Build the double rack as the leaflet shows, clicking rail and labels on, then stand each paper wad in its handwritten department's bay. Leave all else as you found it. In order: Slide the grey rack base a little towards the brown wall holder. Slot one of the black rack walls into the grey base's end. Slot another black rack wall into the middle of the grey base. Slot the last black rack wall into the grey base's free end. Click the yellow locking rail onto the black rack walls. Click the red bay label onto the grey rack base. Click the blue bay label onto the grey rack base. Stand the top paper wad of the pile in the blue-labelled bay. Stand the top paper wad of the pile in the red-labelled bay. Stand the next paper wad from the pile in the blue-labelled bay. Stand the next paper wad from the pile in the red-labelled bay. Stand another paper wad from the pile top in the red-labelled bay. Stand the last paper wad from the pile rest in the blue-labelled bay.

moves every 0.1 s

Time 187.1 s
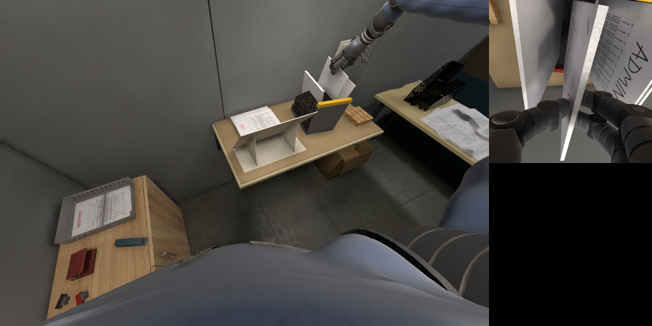C557 R626616477483591538405495469000t500489674i515513675m485510675e656519335 E495556

R500528494e501519504
R500527495t500523487i500485494m500481490e500516504
R503519497500500502500t500510496i500494498m500492497
R507507500500500503500t500499500i500501500m500501500
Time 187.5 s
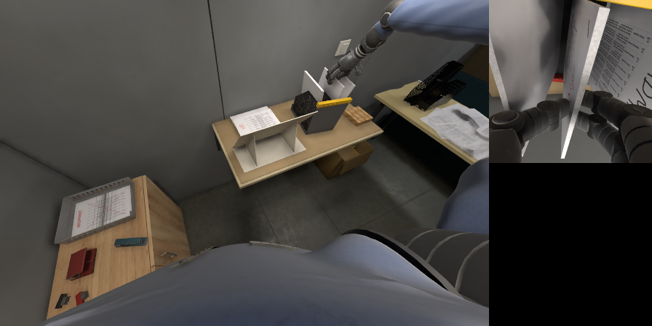C557 R627627476481591538405493469000t500489674i515513676m485511676e657524336 E495556

R506503499500500502500t500498500i500501500m500501500
R503503499t500499500
R500501499
hold
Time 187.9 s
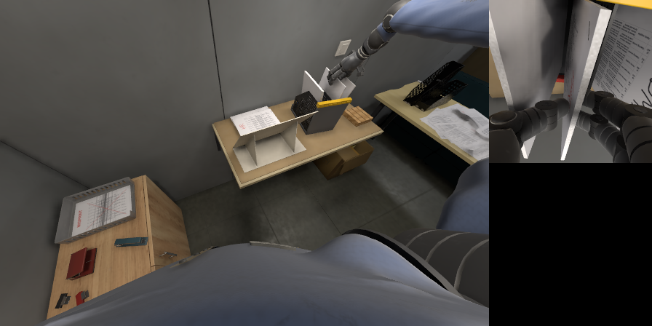C556 R629628477480590538405492469004t500487674i515515676m485513676e658525336 E495556

R499499498
R503493499
R508485500t500498500i500501500m500501500
R508474500t500490501i500508501m500508501
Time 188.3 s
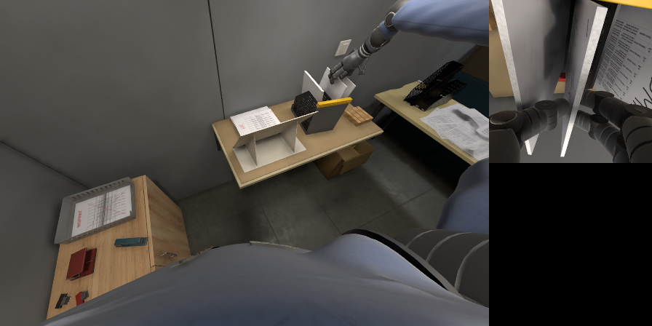C557 R631626477480590538405492469005t500487675i515515676m485513676e658525335 E495556

R505466500t500487501i500511501m500510501
R491467498499500500500t500490502i500508502m500508502
R473473497497499499500t500496501i500503501m500505501
R454480497496499498500i500500501e476485520
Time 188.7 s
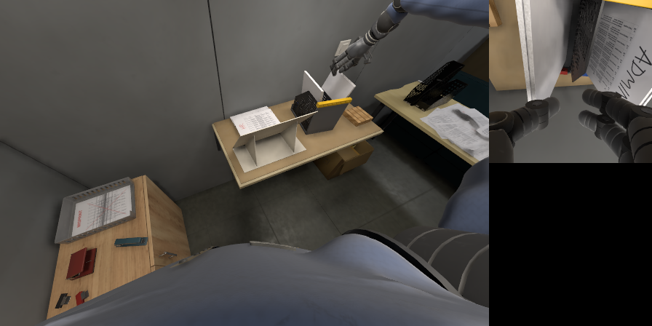C556 R627613477480591536405491469026t500475676i515524678m485522678e655519336 E495556

R440487497494499498500e470486524
R433488496494498498500e466487527
R433489495494498497500
R433493494494498497500
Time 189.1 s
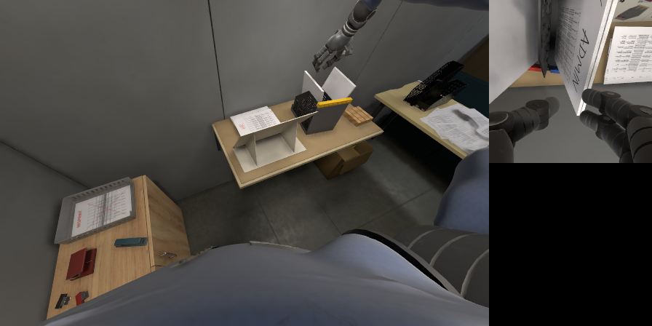C557 R600608475483594528406492468026t500475676i515524678m485523678e644511345 E495556

R434499494493498498500
R442516495493498498500e457504531
R452535497493499497500e458512530
R464551497493499498500
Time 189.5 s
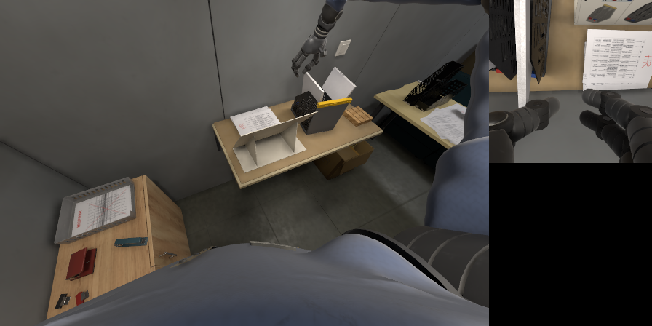C556 R576616474486597518406493466026t500475676i515524678m485523678e627512357 E495556

R475559498493498498500
R483562498494498498500
R483561498495498498500e468538522
R483560497495499498500e464536521
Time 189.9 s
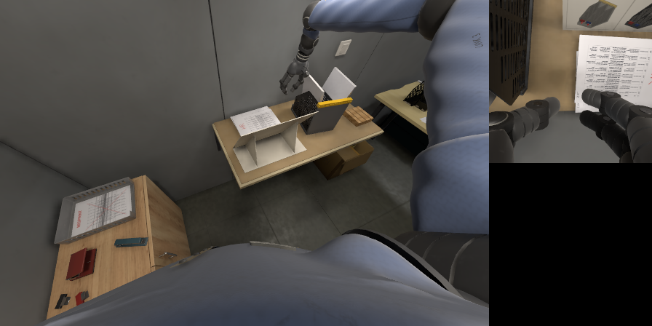C557 R567644473489599507407492464026t500475676i515524678m485523678e614526367 E495556

R481561497495499498500
R482558498496498498500
R485553498496498498500
R489540497497499498500
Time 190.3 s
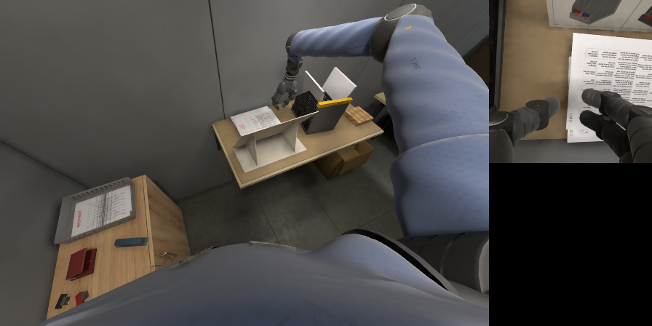C557 R560670473491600499408491463026t500475676i515524678m485523678e598542374 E495556

R493523498498500499500
R496509498
hold
hold
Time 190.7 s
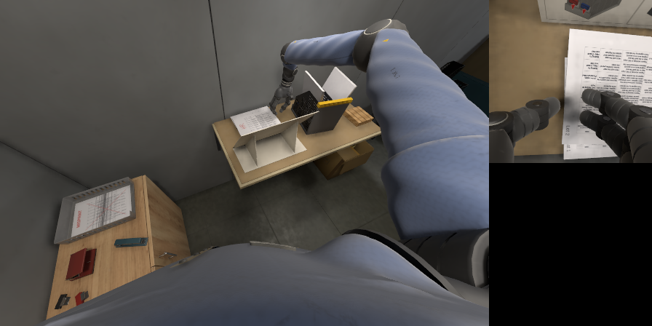C557 R558677472492600497408491463026t500475676i515524678m485523678e593548375 E495556

hold
R495510496
R492521493500501499500
R492523492
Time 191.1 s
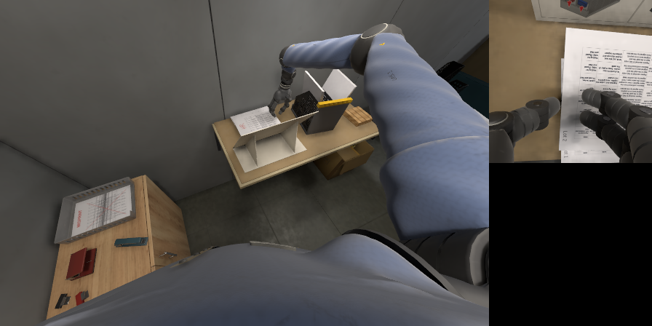C557 R556682471493600497407492464026t500475676i515524678m485523678e592551376 E495556

R493518494501501500500
R490511493
R485505491e491506502
R479501490
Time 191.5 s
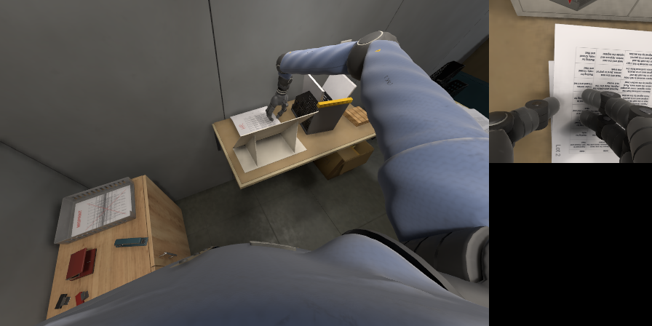C557 R552688469493600497407492464027t500474676i515523678m485523678e592554376 E495556

R473501488
R472501488
R472501489
R473501489
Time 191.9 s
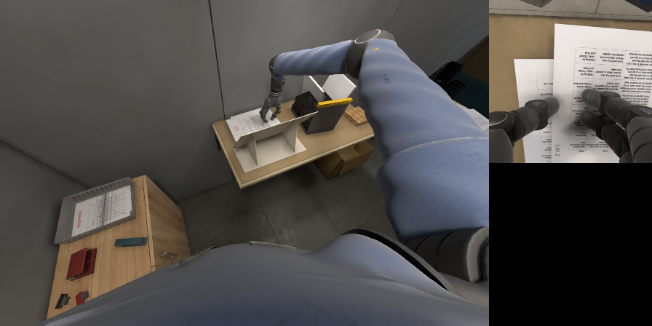C557 R541688465493600498407493464027t500474676i515523678m485523678e590553377 E495556

R476500489
R484493492t500502500
R490485494t500501500i500502500m500502500
R482481492500499499500t500499500e490491502
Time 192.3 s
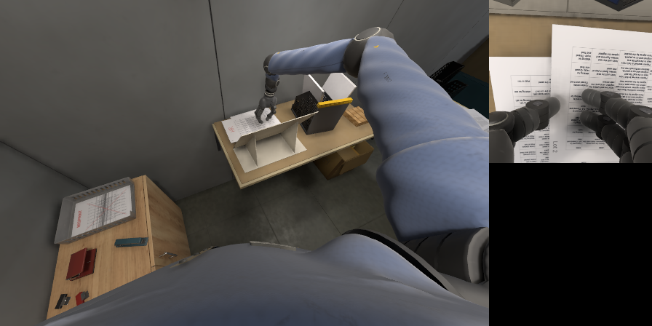C557 R534685462493600498407493464026t500475676i515524678m485523678e589551376 E495556

R467483486501498497500e481490504
R451487482505495493500e469487506
R442490479508492488500
R439492479509491485500
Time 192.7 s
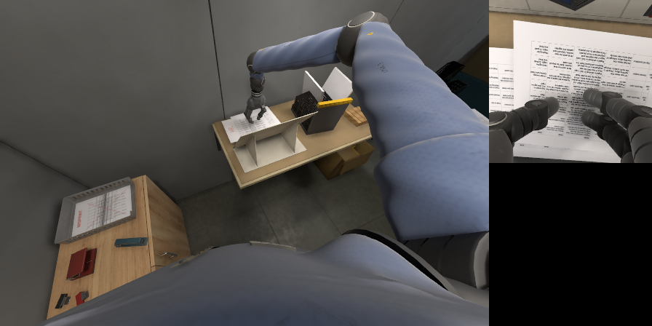C557 R515680456503600505410505457029t500474676i515525678m485525678e577544379 E495556

R440496478509491485500
R440495478510491485500e429496502
R442494479510491485500e424497498
R443494479510491485500e423503494
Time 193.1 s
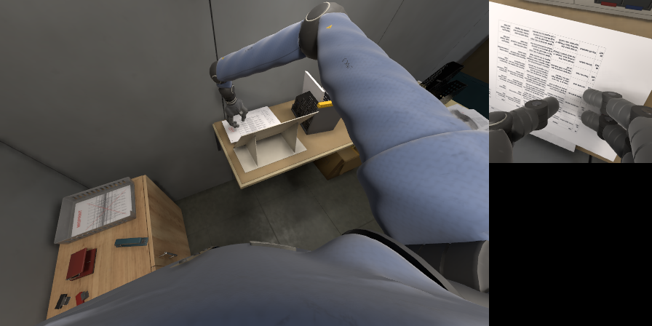C557 R491678447524595521421531448029t500474676i515525678m485525678e550540379 E495556

R443495479510491485500e426514490
R448500480509492486500e428522487
R453506481509492486500
R468517488508493488500
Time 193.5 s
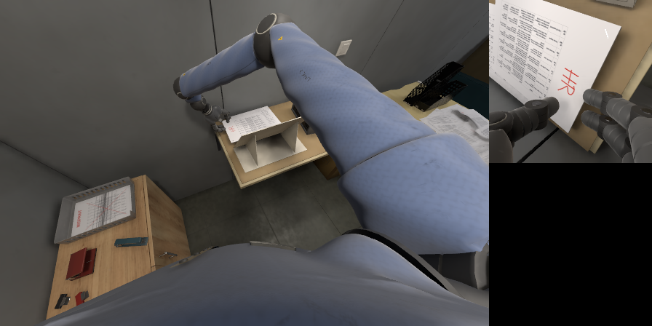C557 R469677440539584538437554445029t500474676i515525678m485525678e519546374 E495556

R483532491506494490500
R495528498505496494500
R500519499503497497500
R502509499
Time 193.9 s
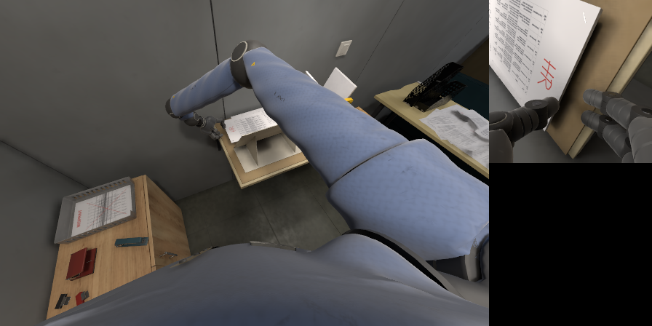C557 R465689439545577546447564445029t500474676i515525678m485525678e507557369 E495556

hold
hold
hold
R500499499
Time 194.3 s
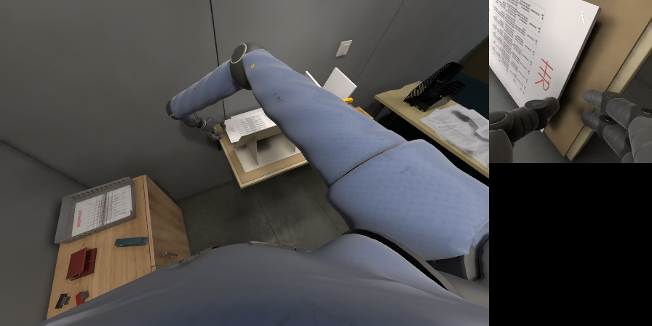C557 R465690439545577547447564445029t500474676i515525678m485525678e507557369 E495556

hold
R501499499
R502499499
R501499499
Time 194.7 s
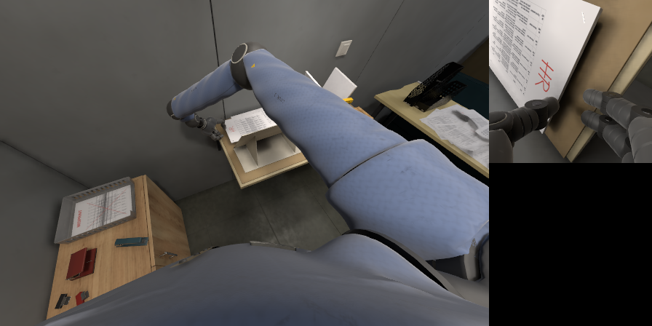C557 R466690439544577546447564445029t500474676i515525678m485525678e507557370 E495556

hold
hold
R509501503
R519503507
R524503508
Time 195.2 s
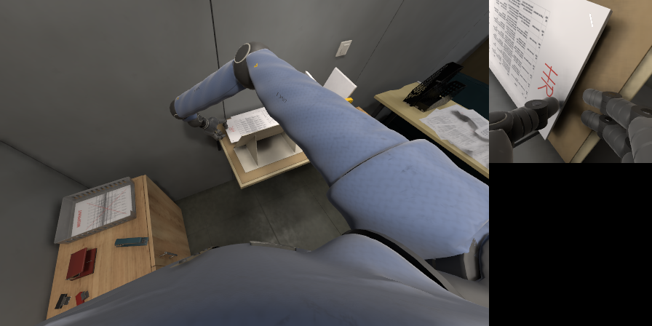C557 R470691441545576547447564445028t500474676i515524678m485525677e510558371 E495556

R524501507t500504500i500497500m500497500
R521501506t500505500i500497501m500497501e511499504
R517501506i500502501m500497501e507501503
R509500503t500505500m500496500
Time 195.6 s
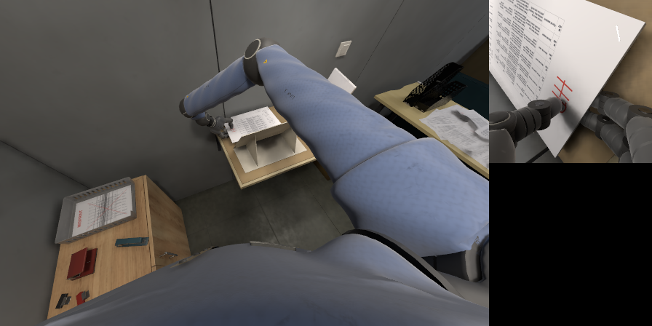C556 R478691444544577546447564445021t500478676i515521678m485521678e516556373 E495556

Rt500505500m500495500
Rm500499500
Rt500500499i500501500
Rt500512495i500490497m500490496
Rt500524488i500480493m500479491
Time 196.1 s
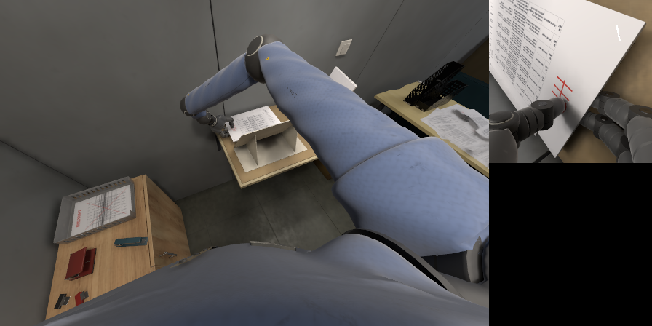C557 R479690444544577546447564445016t500482676i515521677m485520678e517555374 E495556

Rt500532482i500474489m500472487
Rt500529484
Ri500475489m500473487
hold
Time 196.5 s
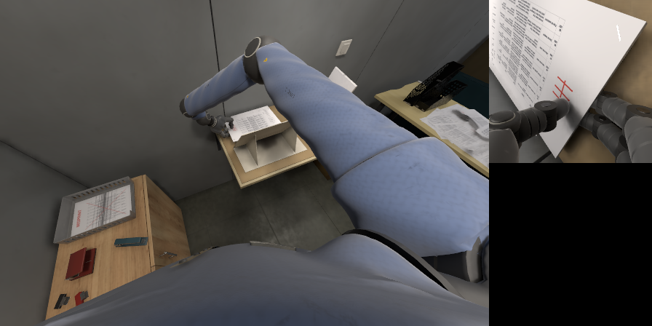C557 R479690444546575547448566446009t500487673i515519677m485518677e516555373 E495556

Rt500526486
Rm500473487
R499497499
R499486498
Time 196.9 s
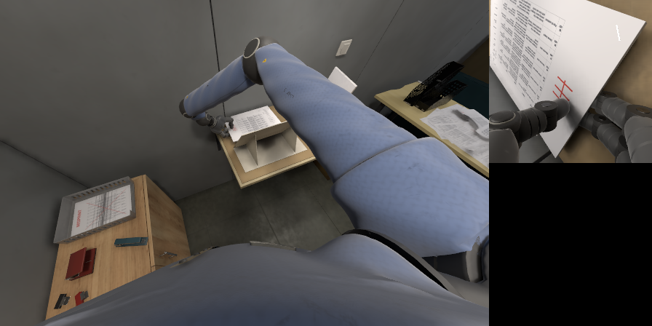C557 R479690444546575548448566446008t500487673i515518677m485517677e516555373 E495556

R499472498499501502500
R502456499501502504500
R506445499504503506500e527459507
R510440499508505508500e529453505
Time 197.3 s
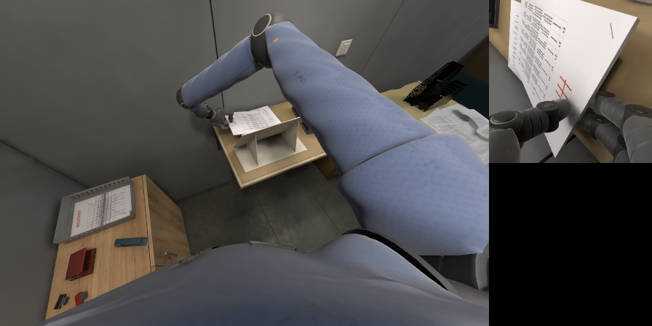C557 R480673444544575550444566450002t500490672i515515676m485514676e523541375 E495556

R514439499510506509500
R516440501509506511500
R519441504507506513500e547456501
R521452506502504515500e554457498
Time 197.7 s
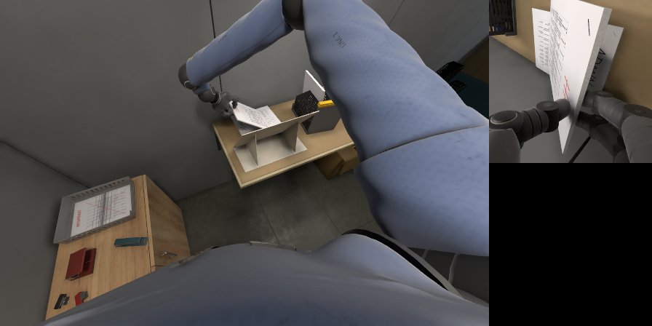C557 R487647445536574557430562465000t500490673i515512674m485512675e540520376 E495556

R522460507497502517500t500524487i500483493m500478490e567466497
R523464507495501518500e576478496
R522465508493501519500e579486493
R520466507492500519500e577493490
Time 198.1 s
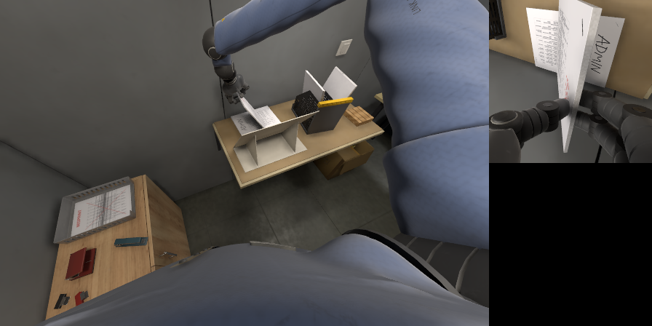C557 R496632448516584551415539464000t500489673i515511674m485512675e571507373 E495556

R520464507493500520500t500526486i500483493m500478490e577496486
R520458506493500520500
R521451505492500520500
R530451503494500515500
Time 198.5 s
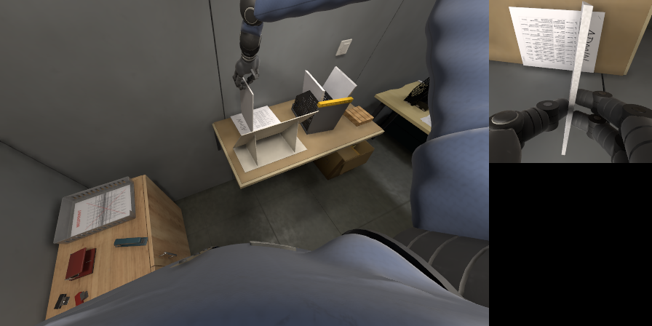C557 R505614451490591541408508462000t500489674i515512675m485510675e603504365 E495556

R541456501497500508500t500528484i500482492m500481491e550494477
R546458500499501503500e541488476
R549459500500502501500e538488475
R548461500500501501500e535491476
